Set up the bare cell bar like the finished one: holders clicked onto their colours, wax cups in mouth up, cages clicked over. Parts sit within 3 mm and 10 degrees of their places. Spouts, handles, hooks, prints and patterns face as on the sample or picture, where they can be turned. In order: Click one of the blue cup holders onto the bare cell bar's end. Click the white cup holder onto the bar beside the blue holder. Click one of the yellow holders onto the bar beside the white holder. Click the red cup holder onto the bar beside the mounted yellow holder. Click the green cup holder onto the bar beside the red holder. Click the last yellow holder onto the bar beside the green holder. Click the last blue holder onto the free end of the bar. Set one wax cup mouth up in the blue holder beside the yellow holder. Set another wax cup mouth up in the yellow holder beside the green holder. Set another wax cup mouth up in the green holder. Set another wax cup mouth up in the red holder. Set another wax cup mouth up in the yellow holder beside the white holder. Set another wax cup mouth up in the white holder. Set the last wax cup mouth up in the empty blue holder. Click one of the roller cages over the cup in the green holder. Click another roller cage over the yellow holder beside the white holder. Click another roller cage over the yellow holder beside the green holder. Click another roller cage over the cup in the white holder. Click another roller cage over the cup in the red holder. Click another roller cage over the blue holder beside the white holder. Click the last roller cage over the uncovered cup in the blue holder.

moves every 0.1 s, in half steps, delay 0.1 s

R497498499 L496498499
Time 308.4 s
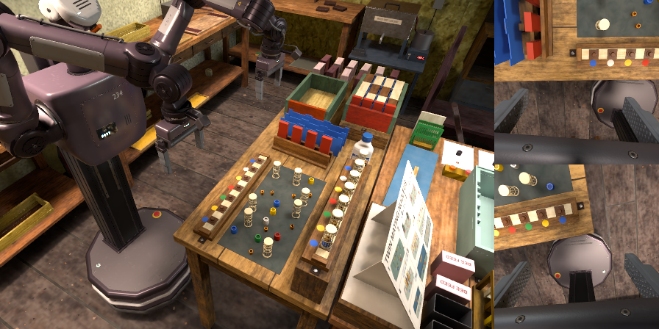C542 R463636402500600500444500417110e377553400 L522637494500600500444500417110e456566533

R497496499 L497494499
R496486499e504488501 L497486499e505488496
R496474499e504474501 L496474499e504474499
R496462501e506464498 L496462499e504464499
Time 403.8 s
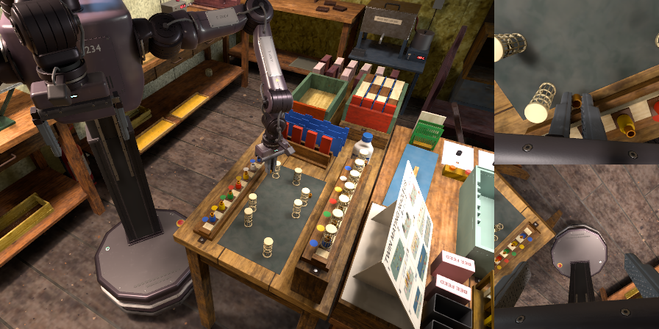C542 R430594364500600500410500456110e355512405 L524698459501600500415501448011e508579510

L432500549
L450500539
L472498523
L485498512
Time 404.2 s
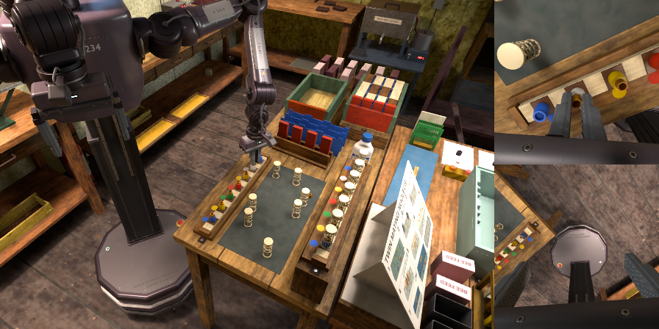C542 R430594364500600500410500456110e355511404 L511698469500600500415500448011e503572517

hold
hold
hold
L500502500
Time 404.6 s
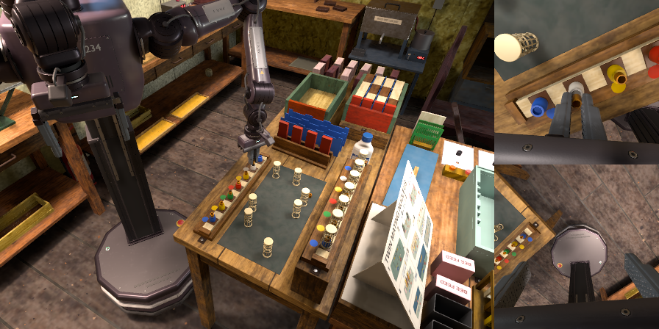C542 R430594364500600500410500456110e355511404 L510698469500600500415500448011e503571517

L498506501
L498508501
L498508501
L498508501
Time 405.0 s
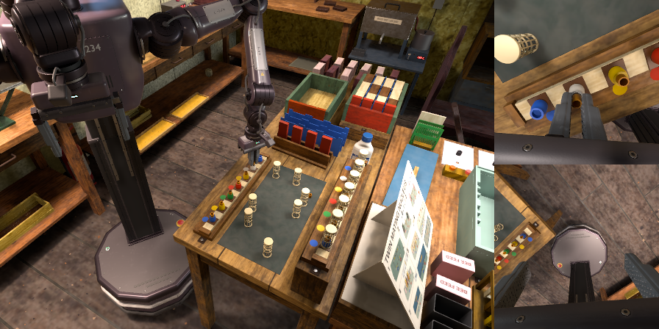C542 R430594364500600500410500456110e355511404 L510700469500600500415500448011e503572517

L498508501
L498510501
L498510501
hold
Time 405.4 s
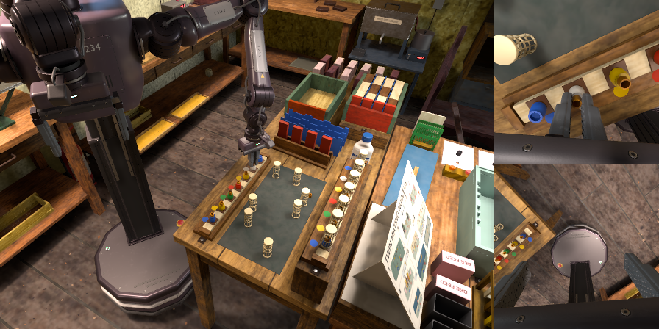C542 R430594364500600500410500456110e355511404 L510701469500600500415500448011e504573516

hold
hold
L498504501
L498500501500500500513
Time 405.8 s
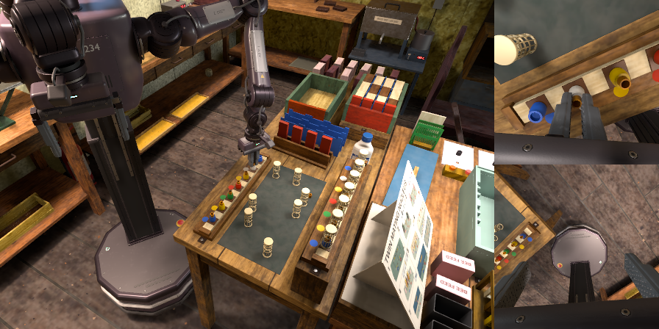C542 R430594364500600500410500456110e356511404 L510701469500600500415500448011e504573516

hold
hold
hold
L496498501
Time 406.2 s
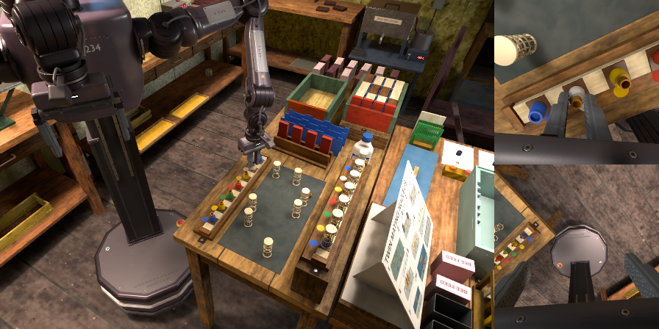C542 R430594364500600500410500456110e355511404 L511702469500600500415500448024e504573516

hold
L498496501
L500486500
L504472499500504500500
